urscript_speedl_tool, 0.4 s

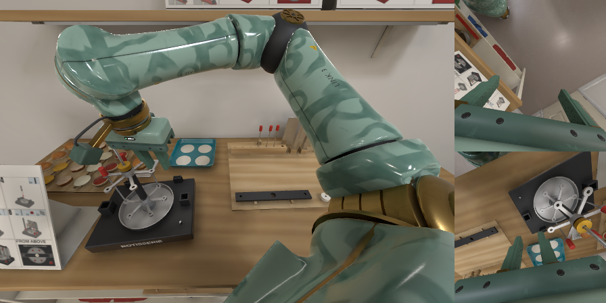R -164 250 257, 1 98 18, -100 0 9, 29. L -716 184 -168, 0 100 0, -76 0 -65, 110. Base. Head -40 40. Camera 1429, 0 64 77, 100 0 0

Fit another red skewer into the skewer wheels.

speedl(in_tool([-0.148, -0.171, 0.048, 0.07, 0.01, 0.35]), a=5) # right
rq_move(189) # right
speedl(in_tool([0.000, 0.000, 0.000, 0.00, 0.00, 0.00]), a=5) # left
rq_move(0) # left
set_base([0.000, 0.000, 0.000])
set_head([0.00, 0.00])
